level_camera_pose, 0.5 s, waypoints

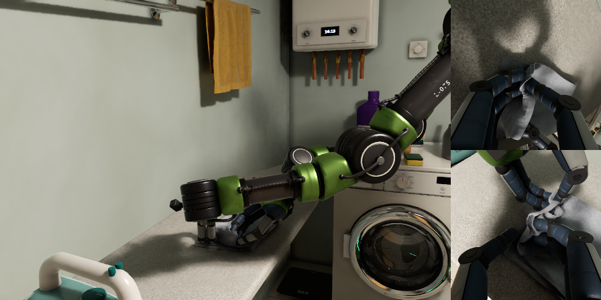R 17 406 881, -77 62 -13, -21 -5 98, 21, tips 0 -20 145, 12 19 146, -12 18 146. L -56 412 919, -3 84 54, 12 -54 84, 0, tips 0 6 145, 12 -8 146, -12 -8 146. Camera 1318, -1 22 98, 100 4 0
R504602470423562487479495598021t500500500i500500500m500500500 L486603480497584554512446584000t500500500i500500500m500500500

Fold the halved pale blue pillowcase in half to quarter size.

R517584473424564487475490596021 Lt500469479i500525487m500524487
